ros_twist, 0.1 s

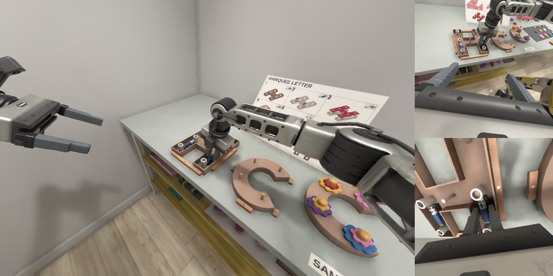R 527 59 30, 11 16 -98, -54 -82 -20, 22. L 352 327 222, 42 -72 -55, -87 -50 0, 110. Base. Head 9 35. Camera 127 14 399, 81 13 -58, 16 -99 0

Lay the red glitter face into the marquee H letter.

right_twist: {linear: {x: -0.005, y: -0.041, z: 0.095}, angular: {x: 0.00, y: 0.00, z: 0.00}}
right_gripper: {position: 0.028}
left_twist: {linear: {x: -0.006, y: 0.004, z: 0.000}, angular: {x: 0.00, y: 0.00, z: 0.00}}
left_gripper: {position: 0.110}
cmd_vel: {linear: {x: 0.000, y: 0.000}, angular: {z: 0.00}}
head: {pan: 0.00, tilt: 0.00}
